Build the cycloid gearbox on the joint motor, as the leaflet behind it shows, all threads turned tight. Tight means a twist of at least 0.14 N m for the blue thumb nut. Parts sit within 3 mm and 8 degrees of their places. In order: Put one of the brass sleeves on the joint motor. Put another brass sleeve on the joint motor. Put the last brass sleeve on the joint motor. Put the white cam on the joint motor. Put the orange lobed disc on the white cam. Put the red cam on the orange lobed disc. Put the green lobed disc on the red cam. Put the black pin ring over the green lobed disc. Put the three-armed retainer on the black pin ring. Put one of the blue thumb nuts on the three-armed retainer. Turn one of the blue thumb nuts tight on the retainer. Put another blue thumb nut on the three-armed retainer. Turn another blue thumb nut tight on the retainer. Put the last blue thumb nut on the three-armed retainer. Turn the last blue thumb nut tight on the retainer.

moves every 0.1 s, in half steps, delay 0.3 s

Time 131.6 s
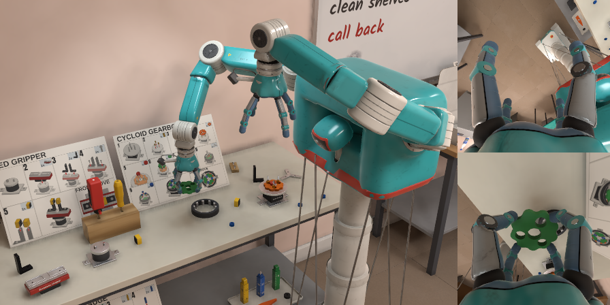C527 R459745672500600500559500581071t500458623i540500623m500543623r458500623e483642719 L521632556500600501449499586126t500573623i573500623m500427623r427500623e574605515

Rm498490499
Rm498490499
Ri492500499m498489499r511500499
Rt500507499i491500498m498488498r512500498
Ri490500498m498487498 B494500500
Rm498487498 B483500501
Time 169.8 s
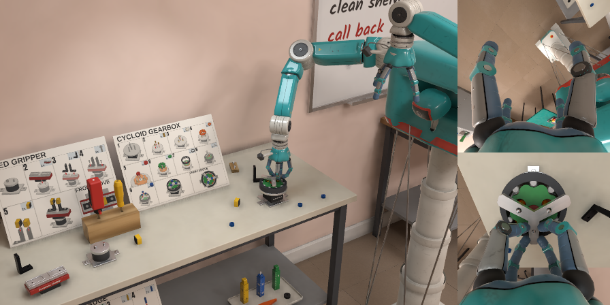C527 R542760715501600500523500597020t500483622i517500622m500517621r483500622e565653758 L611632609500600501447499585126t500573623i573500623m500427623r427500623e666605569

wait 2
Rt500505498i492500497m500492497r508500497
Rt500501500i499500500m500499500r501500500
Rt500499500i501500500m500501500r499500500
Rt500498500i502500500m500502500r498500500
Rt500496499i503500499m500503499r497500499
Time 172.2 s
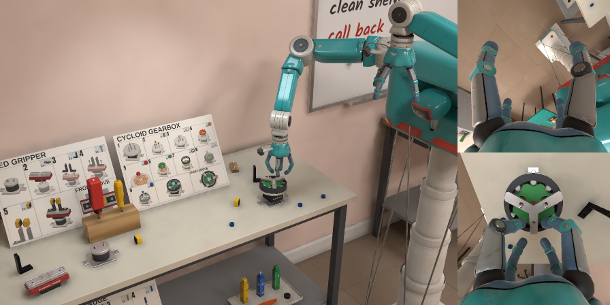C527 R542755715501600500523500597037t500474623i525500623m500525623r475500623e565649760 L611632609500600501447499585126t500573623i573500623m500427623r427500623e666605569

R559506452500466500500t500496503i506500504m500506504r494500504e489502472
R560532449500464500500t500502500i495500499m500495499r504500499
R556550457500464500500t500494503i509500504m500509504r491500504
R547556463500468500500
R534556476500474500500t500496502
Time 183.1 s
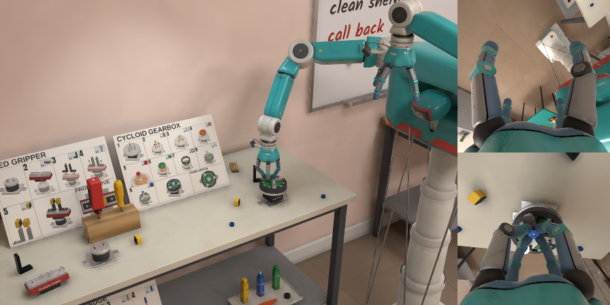C527 R531760714500600500600500493011t500487622i513500622m500512622r488500622e562648746 L612632609500600501447499585126t500573623i573500623m500427623r427500623e666606569

R502498502500612500500
R502498500502612500500e500504498
R502498500502612500500
R502498502500604500500
R502498502500566500500
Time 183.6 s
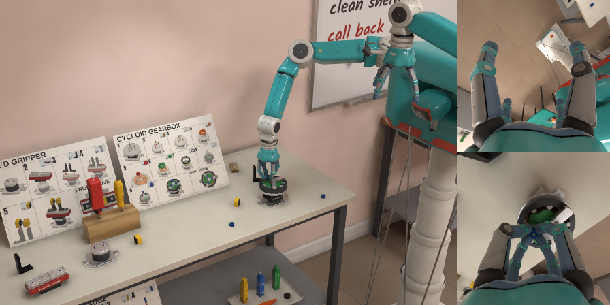C527 R531760714500600499535500406011t500487622i513500622m500512622r488500622e562648746 L611632609500600501447499585126t500573623i573500623m500427623r427500623e666606569

R502498500500524500500
R502498500500504500500
hold
Rt500512493i481500489m500482489r519500488
Rt500504498i493500497m500493497r507500497
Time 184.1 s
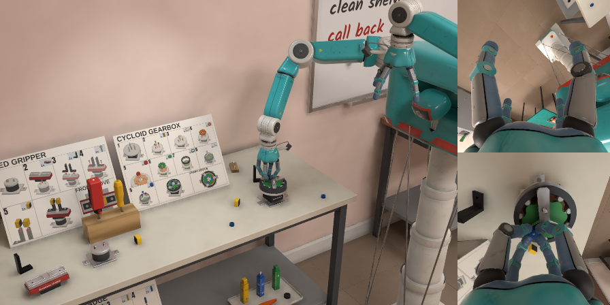C527 R531760714500600500466500406011t500487622i513500622m500512622r488500622e562647745 L611632609500600501447499585126t500573623i573500623m500427623r427500623e666606569

R502496502t500499500i501500500m500501500r499500500
R502496502t500498500i502500500m500502500r498500500
Rt500497500i503500500m500503500r498500500
Rt500496500i504500500m500504500r497500500
Rt500496500i505500500m500506500r494500500
hold
Rt500498501i503500501m500504501
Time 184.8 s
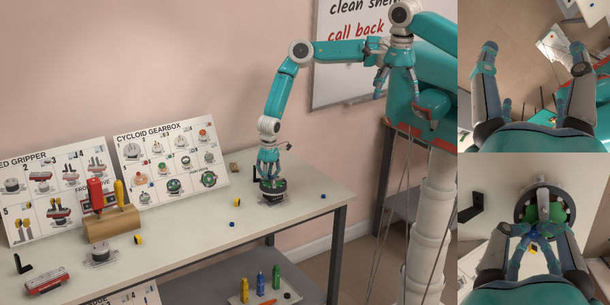C527 R531759714500600500466500406016t500485622i515500622m500514622r485500623e562647745 L611632609500600501447499585126t500573623i573500623m500427623r427500623e666606569

Rr498500501
hold
Rt500499500i501500500
R502494500
R502490500500494500500
R500490502500482500500
R500494502498448500500
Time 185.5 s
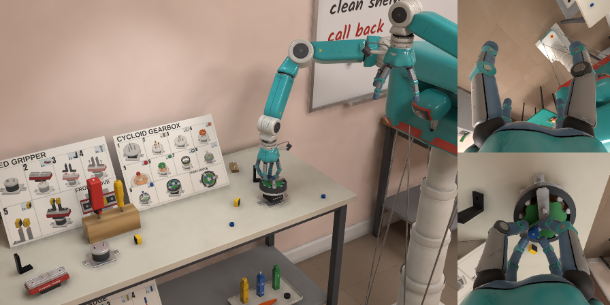C527 R531759714500600500466500406028t500479623i521500623m500521623r479500623e562647745 L611632609500600501447499585126t500573623i573500623m500427623r427500623e666606569

R500496502498412500500
R502496502500394500500
R502498500500390500500
R502498500500390500500
R500498502500390500500
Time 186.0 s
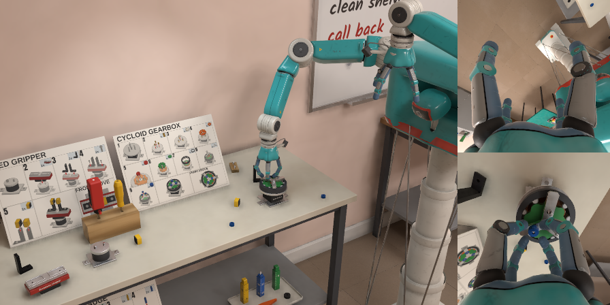C527 R531758714500600500502500400029t500479623i521500623m500521623r479500623e562647747 L611632609500600501447499585126t500573623i573500623m500427623r427500623e666606569

R500496502498390500500
R502498502498390500500
R502498500498390500500
R502498500500390500500e500504500
R500496502500392502500
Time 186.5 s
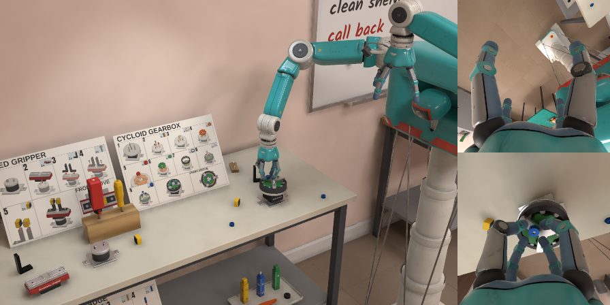C527 R531758714500600500586500449029t500479623i521500623m500521623r479500623e563650751 L611632609500600501447499585126t500573623i573500623m500427623r427500623e666606569

R500496500498390502500
R502496502500390500500
R502496502500390500500
R502498500500392500500
R502498502500390500500
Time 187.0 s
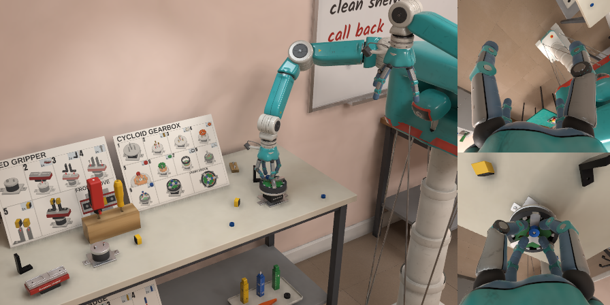C527 R531758714500600500593500537029t500479623i521500623m500521623r479500623e563651752 L611632609500600501447499585126t500573623i573500623m500427623r427500623e666606569

R500498500498390500500
R500498502498390500500e500502502
R502496502500392500500
R502496500500390500500
R502498500500392500500
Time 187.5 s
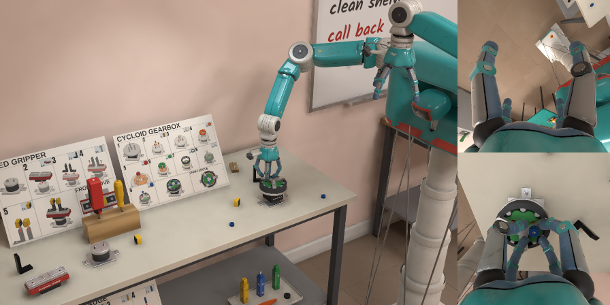C527 R531758714500600500507500600029t500479623i521500623m500521623r479500623e564653754 L611632609500600501447499585126t500573623i573500623m500427623r427500623e666606569

R500498502500390500500
R500496502500390500500
R502498502500392500500
R502498500498390500500
R502498500498390500500e500500500
